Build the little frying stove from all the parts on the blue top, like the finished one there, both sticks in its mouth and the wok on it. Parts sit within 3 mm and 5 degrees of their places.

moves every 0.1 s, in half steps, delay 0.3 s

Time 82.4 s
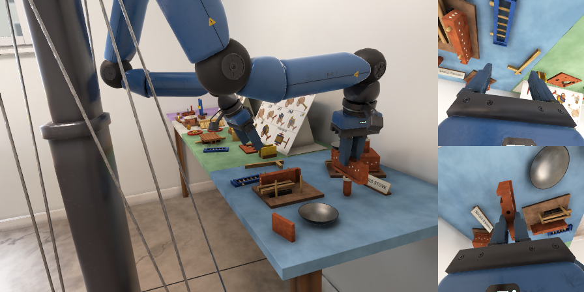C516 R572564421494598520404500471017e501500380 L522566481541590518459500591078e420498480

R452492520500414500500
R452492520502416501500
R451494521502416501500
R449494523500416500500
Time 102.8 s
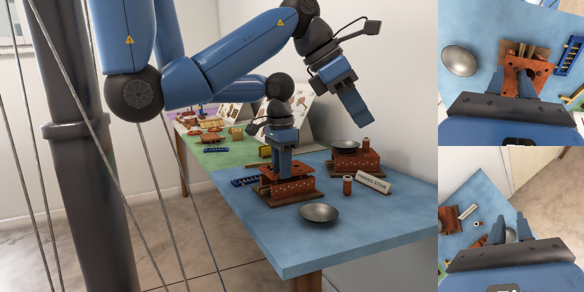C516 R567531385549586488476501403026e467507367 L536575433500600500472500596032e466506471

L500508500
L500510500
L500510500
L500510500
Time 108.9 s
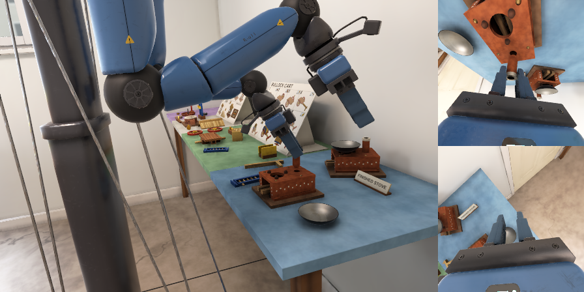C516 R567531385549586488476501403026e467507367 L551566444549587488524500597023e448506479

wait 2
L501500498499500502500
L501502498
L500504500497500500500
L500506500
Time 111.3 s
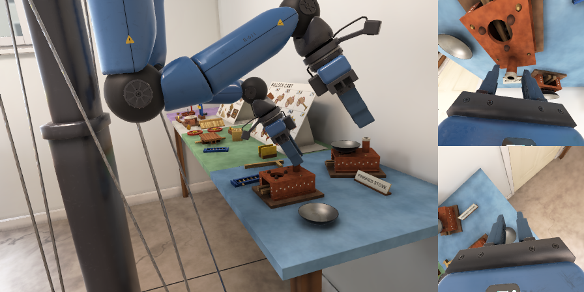C516 R567531385549586488476501403026e467507367 L550568444548587487524501597063e447506479

L477460444500516500500
L481476408503526500500
L487504388503532500500
L493534384500536500500
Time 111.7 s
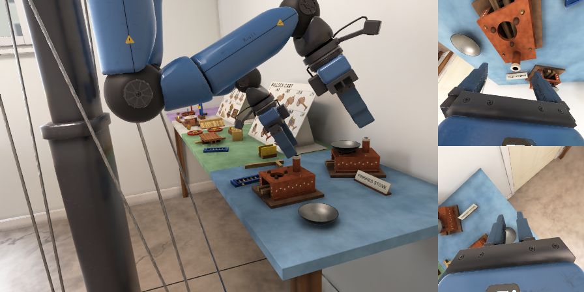C516 R567531385550586488476501403026e467507367 L545559439548587484530501596094e445505482

L501560396499534502500
L507572417499530502500
L512570442500522500500
L517560464498512499500
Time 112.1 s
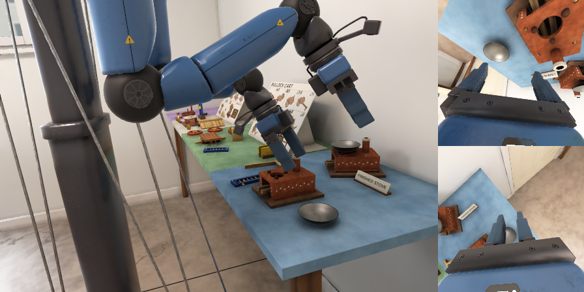C516 R567531385549586488476501403026e467507367 L543565415542587474552500585094e455506478

L517542480
L511526491500502500500
L505512497
hold
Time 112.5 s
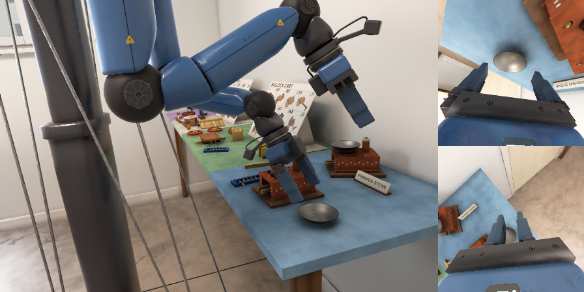C516 R567531385550586488476501403026e467507367 L547578406540587469561500579094e463506472

hold
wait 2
L505508494
L510516488
L514524483
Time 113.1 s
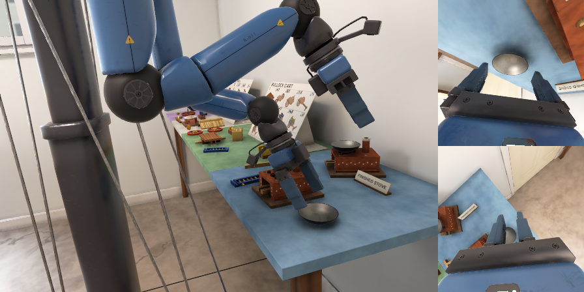C516 R567531385550586488476501403026e467507367 L547580406539587470561500579094e464506471

L516530484
L513530490
L511522493500500500492
L507512495
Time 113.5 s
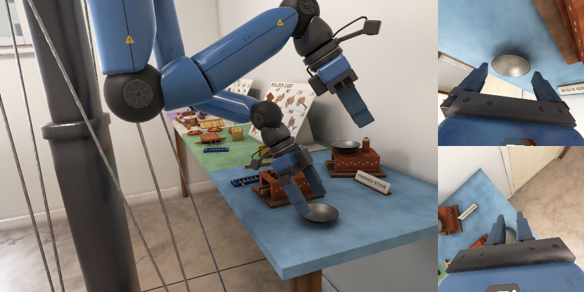C516 R567531385550586488476501403026e467507367 L550584403539587470561500579094e469506467

L503506497
hold
hold
hold
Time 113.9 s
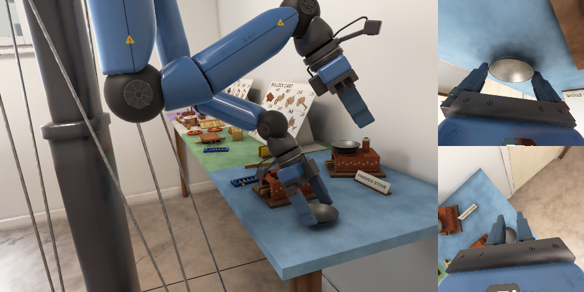C516 R567531385549586488476501403026e467507367 L552588402539587470561500579090e472505465

L500500500500500500497
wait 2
L499484502
L498462506
L489436525500496500500
L479416547500490500500
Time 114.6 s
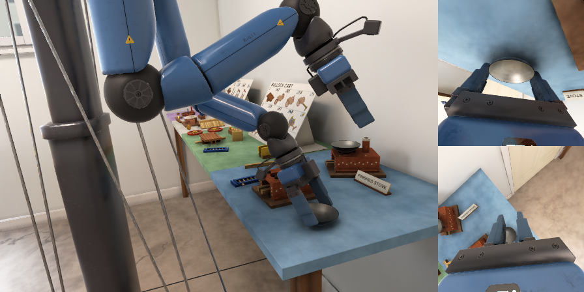C516 R567531385549586488476501403026e467507367 L552587402539587470561500579088e471505465

L469410571500486500500
L465414585500484500500
L460428594500484500500
L457444597500484500500
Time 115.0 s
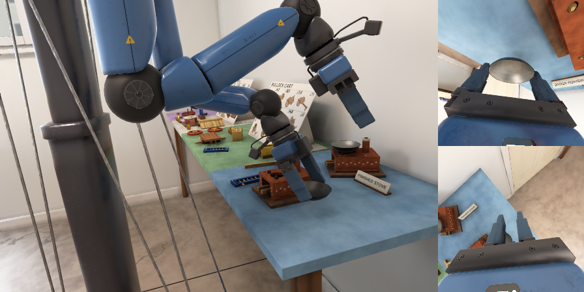C516 R567531385549586488476501403026e467507367 L548571411541587472556500583088e460507474

L458470593500486500500
L465500583500490500500
L476532556500494500500
L487552531502496501500
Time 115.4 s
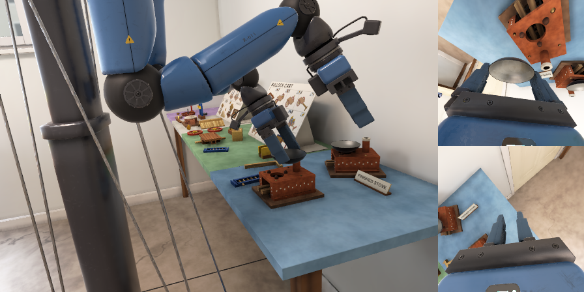C516 R567531385550586488476501403026e466507367 L539558432544587476547500588088e443505484

L494546513
L499530504500498500500
L500514500
hold
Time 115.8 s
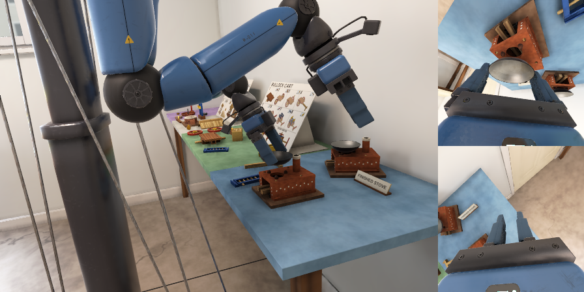C516 R567531385550586488476501403026e467507367 L535567440544587478544500590088e437503485

hold
L500500500
hold
L500500500
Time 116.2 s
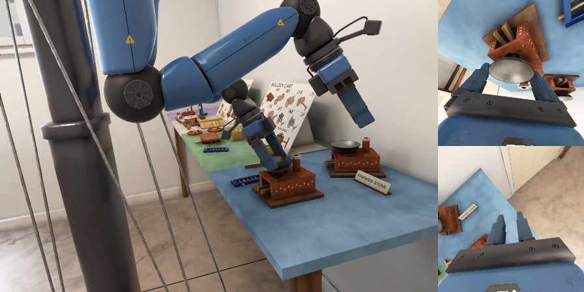C516 R567531385550586488476501403026e467507367 L535569440544587478543501590088e437503485

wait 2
L500506500
L500512500501500498500
L500512500
L500510500
